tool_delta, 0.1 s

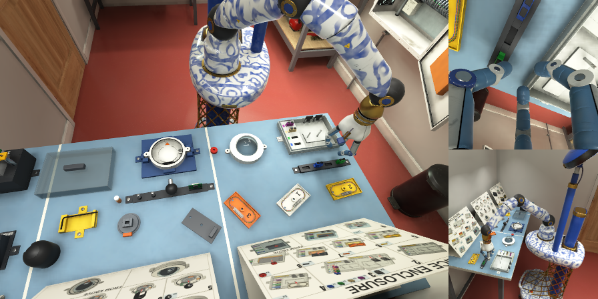R 434 622 435, -1 100 1, -20 -1 98, 32, tips 0 -24 146, 21 12 146, -21 12 147. Base. Camera 1542, 5 84 55, 100 -6 0

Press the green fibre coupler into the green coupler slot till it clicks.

R479475510501499500499t500500500i500500500m500500500 B500500500
